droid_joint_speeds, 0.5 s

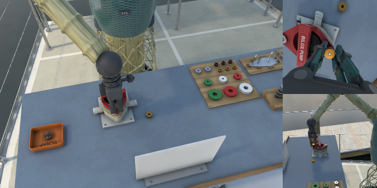R joints 131 17 37 99 132 55 131, 755 -68 118, 0 0 -100, 99 13 0, 25. Torso joints 597. Base. Camera 1305 -17 879, -62 6 -78, 10 100 0

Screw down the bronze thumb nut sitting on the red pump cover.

[-0.02, 0.02, 0.03, 0.00, -0.03, 0.03, -0.14, 0.67, 0.000, 0.000, 0.000, 0.000]
